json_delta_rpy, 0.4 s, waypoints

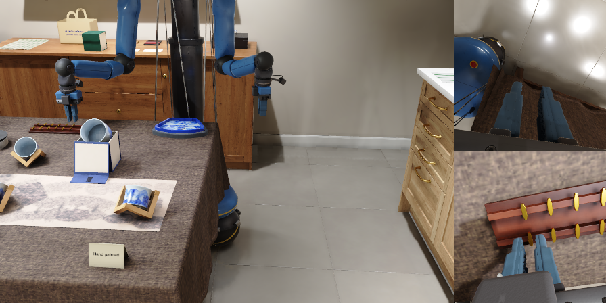R 412 -415 830, 0 0 -100, 2 -100 0, 15. L 331 399 858, 0 0 -100, 98 21 0, 22. Base. Camera 2149 398 1515, -90 -7 -42, -8 100 0

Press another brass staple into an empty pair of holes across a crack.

{"right": {"position": {"x": -1.7, "y": 0.3, "z": -19.8}, "rotation": {"roll": 0.0, "pitch": 0.0, "yaw": -1.0}}, "left": {"position": {"x": 0.0, "y": 0.1, "z": -0.1}}}
